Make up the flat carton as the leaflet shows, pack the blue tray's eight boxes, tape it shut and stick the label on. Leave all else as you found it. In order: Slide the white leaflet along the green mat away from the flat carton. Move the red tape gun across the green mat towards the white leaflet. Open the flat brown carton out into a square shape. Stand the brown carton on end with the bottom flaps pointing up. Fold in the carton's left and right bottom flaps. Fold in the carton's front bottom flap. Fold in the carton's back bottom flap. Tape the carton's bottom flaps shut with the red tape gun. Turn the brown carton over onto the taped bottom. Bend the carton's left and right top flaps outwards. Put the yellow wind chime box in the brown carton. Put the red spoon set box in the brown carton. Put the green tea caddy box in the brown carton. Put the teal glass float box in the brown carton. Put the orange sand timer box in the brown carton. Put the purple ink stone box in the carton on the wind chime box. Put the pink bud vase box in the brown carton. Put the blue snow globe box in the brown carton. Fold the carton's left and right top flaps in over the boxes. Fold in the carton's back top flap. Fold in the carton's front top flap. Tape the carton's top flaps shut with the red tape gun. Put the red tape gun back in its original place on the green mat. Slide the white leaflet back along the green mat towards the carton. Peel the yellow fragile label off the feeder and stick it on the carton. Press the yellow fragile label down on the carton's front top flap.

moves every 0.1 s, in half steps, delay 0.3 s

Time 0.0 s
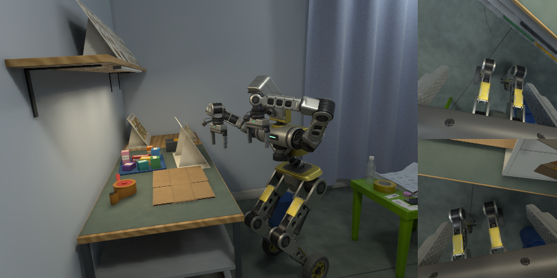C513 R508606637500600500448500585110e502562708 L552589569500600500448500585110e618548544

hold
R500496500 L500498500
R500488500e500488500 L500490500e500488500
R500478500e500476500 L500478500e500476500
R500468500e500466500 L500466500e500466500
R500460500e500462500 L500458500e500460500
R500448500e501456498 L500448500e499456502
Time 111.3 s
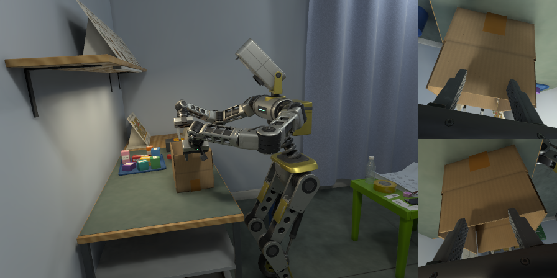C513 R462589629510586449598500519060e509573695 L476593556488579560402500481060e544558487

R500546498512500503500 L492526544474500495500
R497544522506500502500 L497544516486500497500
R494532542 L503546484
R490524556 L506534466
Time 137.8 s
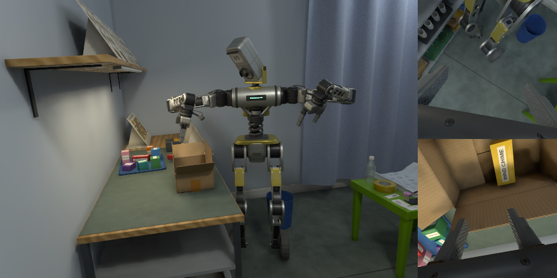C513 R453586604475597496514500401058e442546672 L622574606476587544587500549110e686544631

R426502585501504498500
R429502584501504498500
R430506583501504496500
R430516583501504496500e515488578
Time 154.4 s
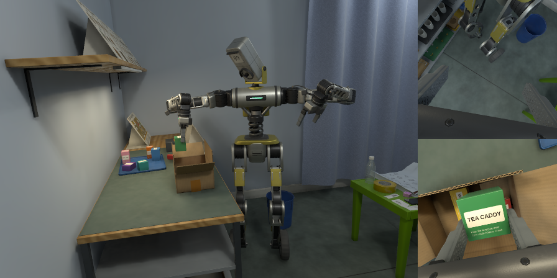C513 R457593606486599498484500599055e442549676 L622574606476587544587500549110e686544631

R499584502
R500570500
R500558500
R500542500
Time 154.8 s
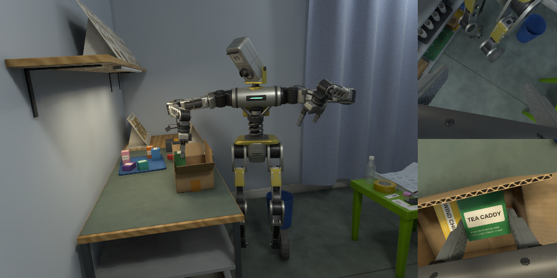C513 R456613607486599498484500599055e442554677 L622574606476587544587500549110e686544631

R500532500500500500510
R500516500500500500506
R502506501
hold
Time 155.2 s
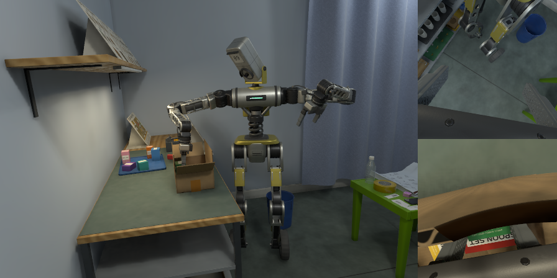C513 R456625607486599498484500599056e443557676 L622574606476587544587500549110e686544631

R500492500
R500452500e496478502
R502410497
R508388496
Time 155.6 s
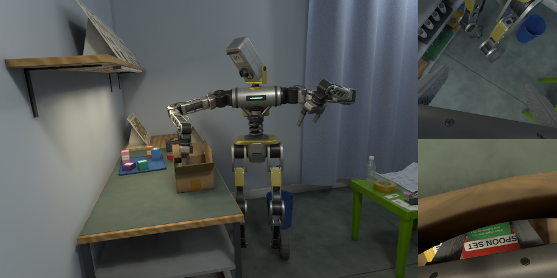C513 R456626607486599498484500599061e443557676 L622574606476587544587500549110e686544631

R512388494
R514388491
R510394493502496501503
R487418508502482501500
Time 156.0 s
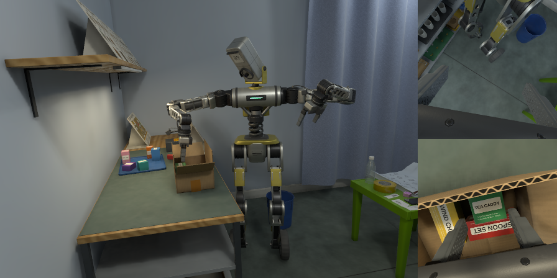C513 R457608607486599497484501599061e442551676 L622574606476587544587500549110e686544631

R458446527500466500504
R430474545500448500500
R413492555500436500504
R405502559500432500500
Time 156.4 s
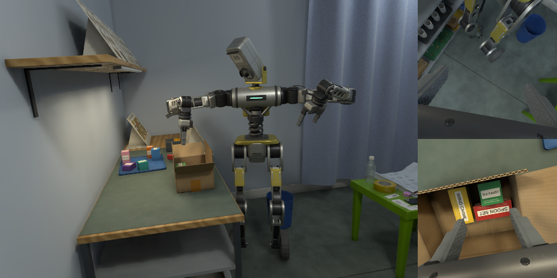C513 R456588607486599497475500597068e441547678 L622574606476587544587500549110e686544631

R407506561500432500500
R409516557502432501500
R413528555502430501500
R416542555502430501500
